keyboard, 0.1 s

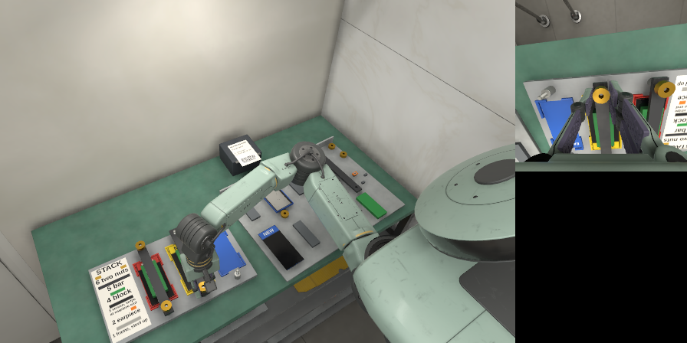R -107 953 463, -1 100 -1, -90 -1 -43, 26. Base. Camera 1021, 3 73 68, 100 -4 0

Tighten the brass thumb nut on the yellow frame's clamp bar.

> e12 x2
